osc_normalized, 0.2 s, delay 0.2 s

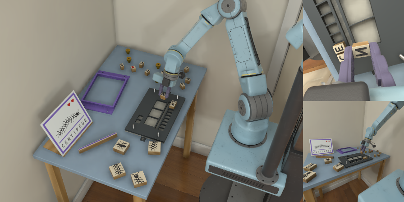R 459 -39 81, 5 38 -92, 99 -16 -1, 23. Base. Camera 34 1140 1331, 27 -64 -72, -92 -39 0

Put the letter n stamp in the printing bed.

[-0.045, 0.022, -0.062, 0.002, 0.002, 0.028, 1.00, 0.000, 0.000, 0.000]
